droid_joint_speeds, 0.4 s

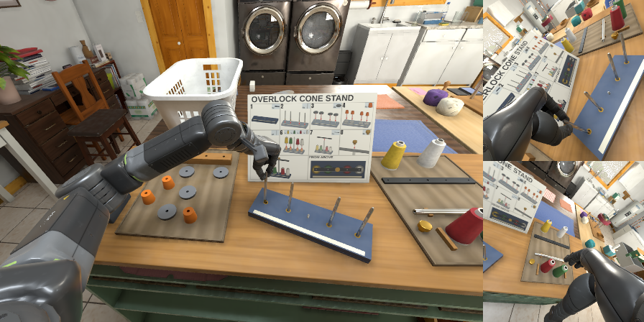R joints 109 66 -69 110 -99 92 -138, 469 -314 1115, 0 0 -100, 100 0 0, 96, tips 15 -12 123, 21 106 124, 4 106 125, -13 107 122, -28 104 102. L joints 68 48 -51 110 63 -76 23, 524 169 946, 5 -2 -100, -87 50 -5, 0, tips 16 -34 124, 17 -51 125, 6 -45 63, -10 -43 56, -22 -42 51. Torso joints 240. Base. Head 25 35. Camera 117 37 1339, 69 35 -63, 43 -90 -4

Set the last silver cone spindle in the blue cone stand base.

[0.00, 0.00, 0.00, 0.00, 0.00, 0.00, 0.00, 0.00, 0.000, 0.000, 0.000, 0.000, 0.000, 0.000, 0.000, 0.000, 0.000, 0.000, 0.000, 0.000, 0.000, 0.000, 0.000, -0.05, 0.01, -0.01, 0.00, -0.04, 0.05, 0.00, 1.00, 0.000, 0.000, 0.000, 0.000, 0.000, 0.000, 0.000, 0.000, 0.000, 0.000, 0.000, 0.000, 0.000, 0.000, 0.000, 0.000, 0.000, 0.000, 0.000, 0.00, 0.00]
